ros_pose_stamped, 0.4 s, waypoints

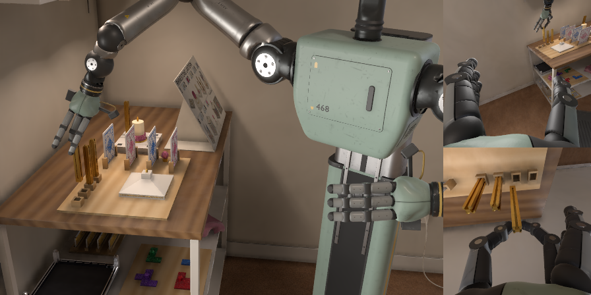R 439 -665 1012, 25 -27 -93, 83 55 7, 9, tips 0 -15 144, 23 84 143, 0 12 145, -23 88 140. L 441 144 1118, 34 -92 -17, -90 -27 -35, 126, tips 0 76 145, 23 -74 147, 0 -74 147, -23 -74 147. Base. Camera 1161 422 1536, -73 -56 -40, -62 79 2
right_pose: {position: {x: 0.4394, y: -0.6645, z: 1.0120}, orientation: {x: 0.471, y: 0.862, z: -0.059, w: 0.177}}
right_gripper: {position: 0.0088}
right_thumb: {thumb_x: 0.0000, thumb_y: -0.0146, thumb_z: 0.1438}
right_index: {index_x: 0.0230, index_y: 0.0835, index_z: 0.1425}
right_middle: {middle_x: 0.0000, middle_y: 0.0118, middle_z: 0.1453}
right_ring: {ring_x: -0.0230, ring_y: 0.0884, ring_z: 0.1403}
left_pose: {position: {x: 0.4413, y: 0.1439, z: 1.1182}, orientation: {x: 0.538, y: -0.544, z: 0.586, w: 0.267}}
left_gripper: {position: 0.1261}
left_thumb: {thumb_x: 0.0000, thumb_y: 0.0758, thumb_z: 0.1449}
left_index: {index_x: 0.0230, index_y: -0.0741, index_z: 0.1465}
left_middle: {middle_x: 0.0000, middle_y: -0.0741, middle_z: 0.1465}
left_ring: {ring_x: -0.0230, ring_y: -0.0741, ring_z: 0.1465}
base: {forward: 0.0000, left: 0.0000, turn_left: 0.000}

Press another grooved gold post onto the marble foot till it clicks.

right_pose: {position: {x: 0.4156, y: -0.7563, z: 1.0244}, orientation: {x: 0.476, y: 0.860, z: -0.055, w: 0.173}}
right_gripper: {position: 0.0000}
right_thumb: {thumb_x: 0.0000, thumb_y: 0.0085, thumb_z: 0.1314}
right_index: {index_x: 0.0230, index_y: 0.0785, index_z: 0.1445}
right_middle: {middle_x: 0.0000, middle_y: -0.0232, middle_z: 0.1243}
right_ring: {ring_x: -0.0230, ring_y: 0.0874, ring_z: 0.1410}
left_pose: {position: {x: 0.4415, y: 0.1434, z: 1.1182}, orientation: {x: 0.538, y: -0.544, z: 0.586, w: 0.267}}
base: {forward: 0.0003, left: 0.0007, turn_left: 0.000}
